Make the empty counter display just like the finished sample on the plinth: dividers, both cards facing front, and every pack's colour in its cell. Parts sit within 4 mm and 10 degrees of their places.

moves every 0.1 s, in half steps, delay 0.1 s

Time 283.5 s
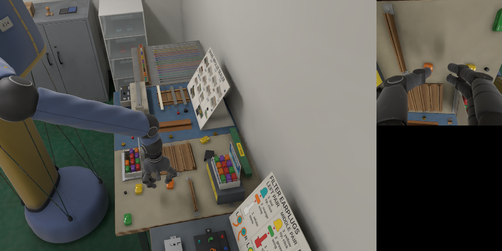C542 R462775468501599511401502485036t500470676i515529678m485529678e381623423

R533514516
R518506514497498500500
hold
R500498503
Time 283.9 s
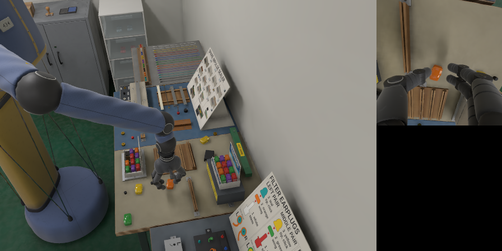C542 R470779471497600508403499475036t500470676i515529678m485529678e390626434

hold
hold
R497510506
R495524507
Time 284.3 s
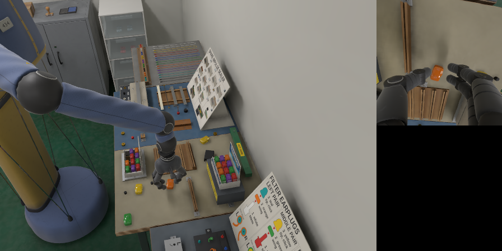C542 R470779471497600507403499475036t500470676i515529678m485529678e390626434

R497534506499502499500
R498534504
R497528503
R497518503
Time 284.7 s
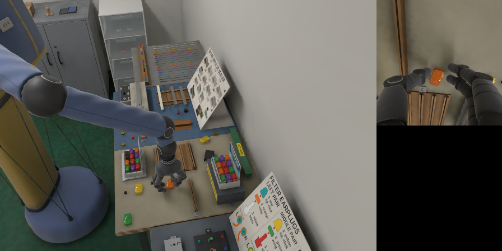C542 R470787472497600507403499476036t500470676i515529678m485529678e391632436

hold
hold
hold
R499498501t500504500i500496500m500496500
Ri500495500
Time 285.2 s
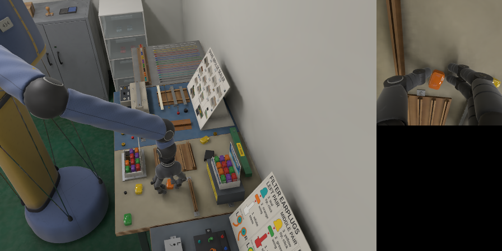C542 R470789472498600507403499476036t500470676i515529678m485529678e391633437

Rt500504500m500495500
Rt500504500i500495500m500496500
Rt500502500i500498500m500498500
Rt500509497i500493498m500493498
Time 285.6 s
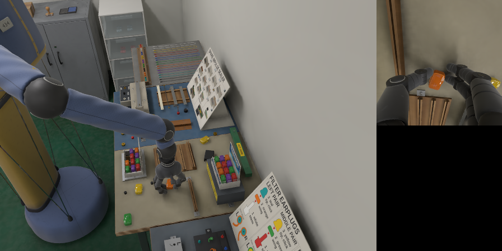C542 R470789472498600507403499476027t500475676i515525678m485524678e391633437

Rt500516494i500489496m500488496
R497494503t500514495
R497490503501504499500i500493498m500487496
R497482503502514496500t500508497i500498500m500488496
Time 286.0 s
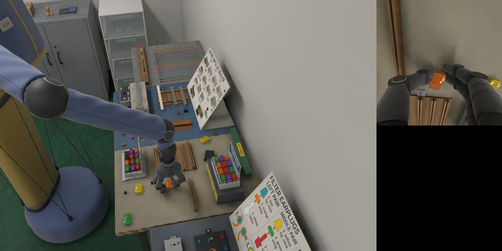C542 R470789472498600507403499476018t500480675i515515675m485525678e391633437

R493472504502524493500t500506498i500501501m500489497
R488464505505542487500t500504499i500503502m500490498
R484458506509558483500t500503500i500504502m500491498
R483456508512568481500t500502499m500492498e430506429
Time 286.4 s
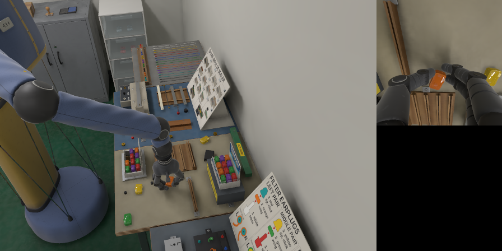C542 R469784472505600509400505495018t500479675i515514675m485525678e385632429

R483456511515574481500t500502500i500503501m500493498e425510433
R481458512521576481500t500501500i500504501m500495499e424516437
R483460511523576481500t500501500
R483460511528576483500i500503501m500496499
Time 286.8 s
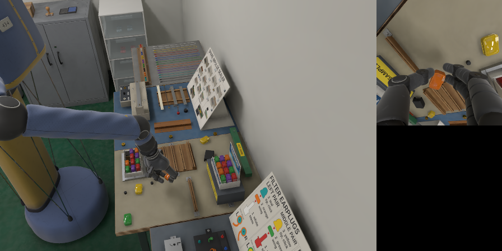C542 R466775474525596511415516550021t500477677i515518677m485524678e368633413

R481460512530574483500t500501500
R478462512535572482500m500497499
R478462512539572483500i500501500e427520461
R478464512543570485500t500501499e431516466
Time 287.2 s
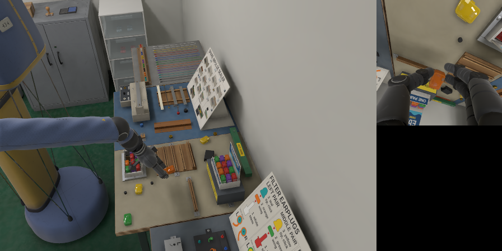C542 R463766476544589512458508591023t500476677i515521678m485524678e351638402

R479464516545568484500i500502500m500498499
R477468516547566484500
R475468514552564485500t500503499i500499500m500496499
R475470514554562485500t500506498i500497499m500494498
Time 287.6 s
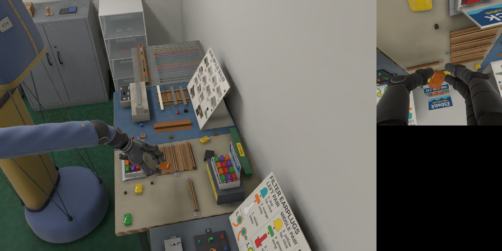C542 R459758479560579513510477597025t500476677i515522678m485524678e336642396

R475472514557560486500t500508498i500495499m500492498e444520483
R474474516560558486500t500507498e450518486
R475476517563556486500
R472478517564552484500t500504499m500493498
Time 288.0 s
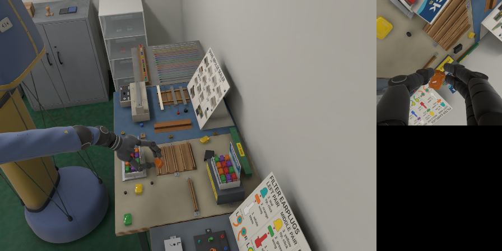C542 R454751481573567513545438564021t500478676i515518677m485524678e325646392

R471480519566550486500t500503499i500501500m500494498
R471484519569548486500t500502499i500502500m500495498e467532500
R472486520570544485500t500501500i500503501m500495499e474536505
R472488520573542485500m500496499e474542507
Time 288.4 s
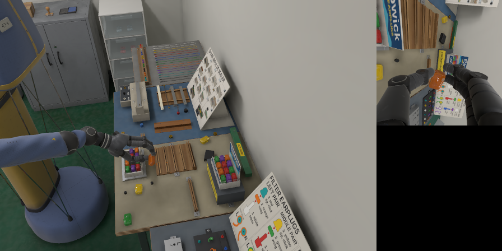C542 R449747484584553512553415505021t500477676i515518677m485524678e316653391

R469490523574540486500t500503499i500501500m500494498e477548510
R465494524574536486500t500504499e480552513
R459498526571534486500i500499500m500495499e482556516
R449506536561526487500e485562522
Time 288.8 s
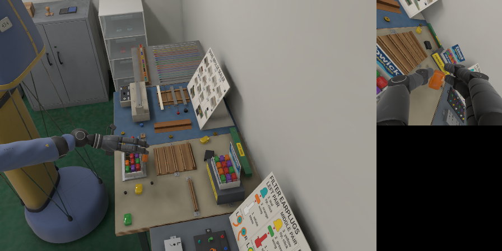C542 R442744488591539511538427444022t500477677i515520677m485523678e311662393

R436516548547520489500t500504499i500499500e486568526
R424532559527512491500e487574531
R421548567513506494500t500502499i500501500m500495499e490578536
R426562570m500496499e494584544
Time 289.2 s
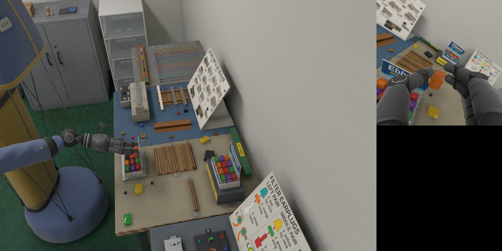C542 R429747497595530509523451416022t500477677i515519677m485524678e308675398

R439570569t500501500
R456568562i500501500
R472558550t500503499m500495498
R486538535
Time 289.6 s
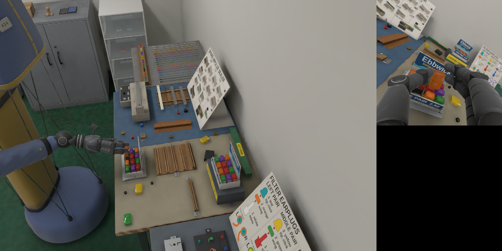C542 R416762510595528509522453415023t500476677i515520677m485524678e307693408

R493520522m500496499
Ri500499500
Rt500504499m500495499
Ri500498500
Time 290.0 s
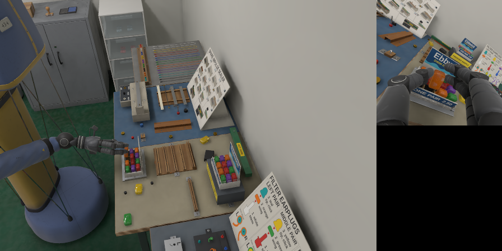C542 R415768515596528508521452415023t500477677i515521677m485524678e307699413

hold
R497500503i500500499
R498506504t500502499i500501500m500496499
R500514503e507502505
R500516503e507504505
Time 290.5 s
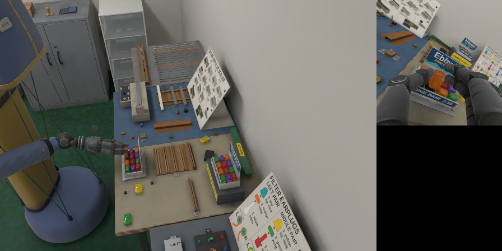C542 R415769515596528509522452415022t500477677i515519677m485524678e307700413

R500514500499500499500t500503499m500495498e503504503
R500510500t500504499i500499500m500494498
R501508501
R504506507t500505499
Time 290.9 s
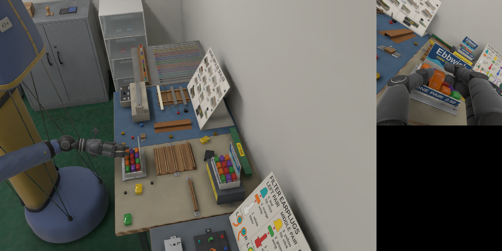C542 R415772515596528508521452415022t500476676i515520677m485523678e308701415

R507504510
R504504507t500504499
R498504504501500499500t500503499m500495499
R493502498512500495500i500501500m500496499
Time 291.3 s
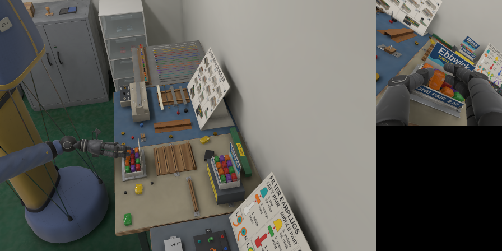C542 R416774516596528508521452415022t500477677i515519677m485523678e309703416

R492504491522498491500t500502499
R491508487526498487500
R488510487525498486500i500501500e490500498
R492504491515498492500m500495498
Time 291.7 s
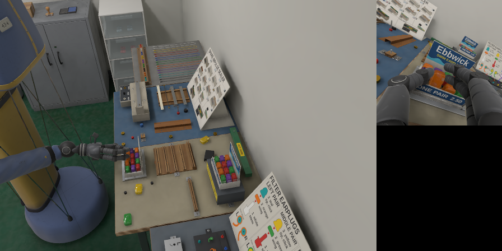C542 R415776514597520512519463409023t500477677i515520677m485524678e306703416

R499500499t500504499i500499500m500494498
Rt500505499
Ri500498499m500494498
Rt500504499i500499500m500495499
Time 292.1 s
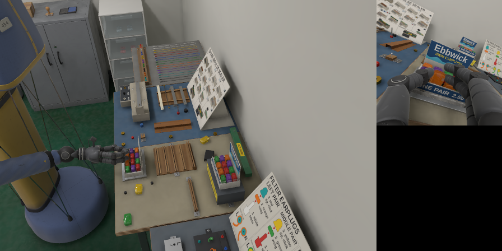C542 R414777513598516514519468407022t500477677i515520677m485523678e306703416

R499496501t500501500i500501500m500498500
Rt500499500m500501500
R499496501t500497500i500503501m500502500
Rt500496499i500504500m500503499
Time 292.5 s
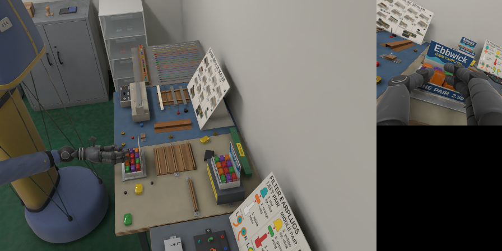C542 R414776513598516514519468407023t500476677i515520677m485524678e306703416

R499496501501500499500t500495500i500506500m500504500
Rt500496500i500506500m500503500
Ri500505500
Ri500503501
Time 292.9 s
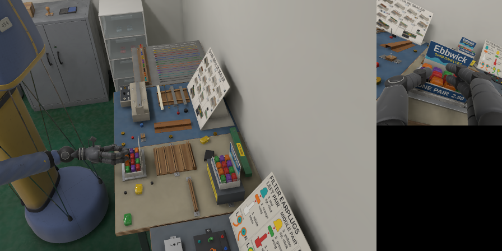C542 R414776513598516514519469407031t500472677i515524677m485528678e306703416

R497496503
R496494501
R493486498496498501500
R492478494493494504500
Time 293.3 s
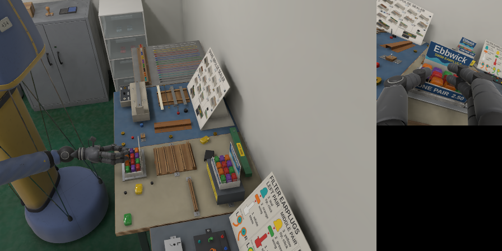C542 R414776513598515514519469407035t500470677i515528678m485528678e306703415

R495474483488484511500
R498472474484476515500
R502472460478468517500i500501500
R506474451474462521500
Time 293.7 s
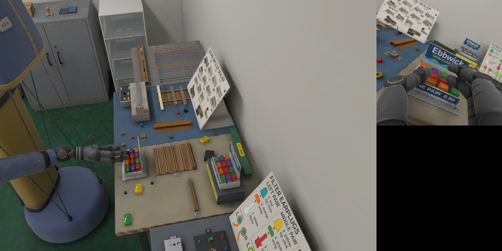C542 R413771510595524522530462412036t500470677i515528678m485528678e305690406

R511478441472458523500
R511484435473456524500
R512488424473454524500e485366451
R515490416472452526500
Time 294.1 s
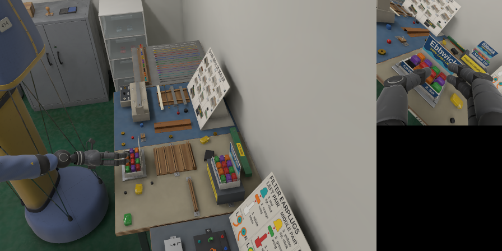C542 R415768498580543541559453434036t500470677i515529678m485529678e302661391

R518494405468452527500
R517498403466456525500
R518502405463460525500
R520504409458464525500
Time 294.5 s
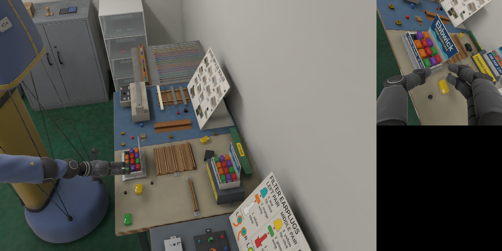C542 R418768479556565551583453469036t500470677i515529678m485529678e301642386

R519506415456466524500
R519508423454468523500e574486513
R517510430452470522500e584490518
R516512437452470522500e592496524
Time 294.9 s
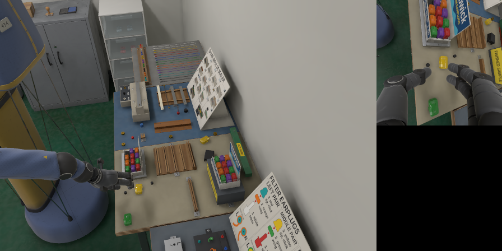C542 R421771461535584541592461500036t500470677i515529678m485529678e311637387

R512516443454470523500
R514518447456470524500
R511518455464474520500
R509516465471480516500
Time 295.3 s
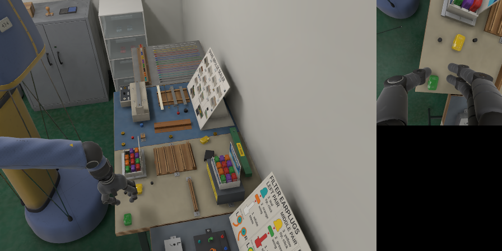C542 R424776445512598513592484535036t500470677i515529678m485529678e329637392

R504512475481488512500
R503506486490494507500
R502502496494498503500
hold
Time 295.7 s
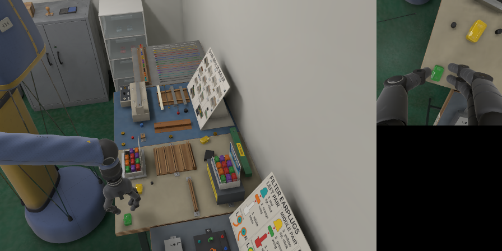C542 R425779439503600501589497546036t500470677i515529678m485529678e339638396

hold
R498510504497500500500
R501524504
R501534504
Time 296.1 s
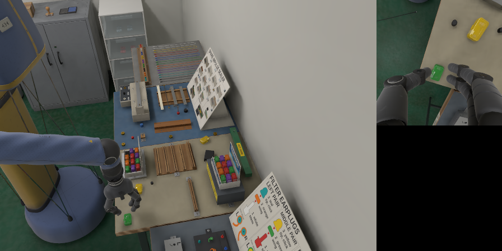C542 R426780439503600499589498546036t500470677i515529678m485529678e340638397

R501536504497502500500e516518512
R497530503e515514511
R498516504
R499506501
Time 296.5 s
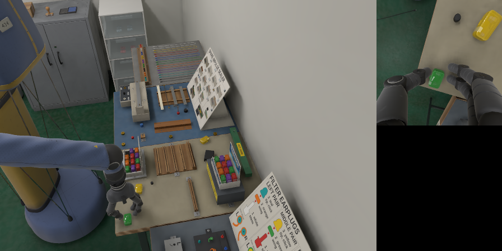C542 R426789439502600498589499545036t500470677i515529678m485529678e343642399

R499500501
hold
hold
Rt500505500i500495500m500495500
hold
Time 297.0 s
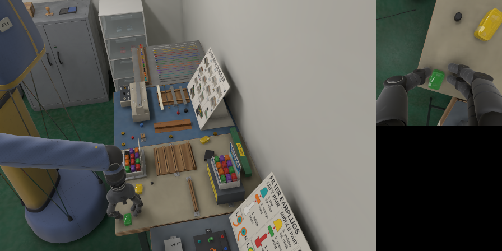C542 R426789439503600498589499545036t500470677i515529678m485529678e344642399

Ri500495500m500495500
Rt500504500i500495500m500496500
Rt500510497i500493498m500493498
Rt500517494i500488496m500488496
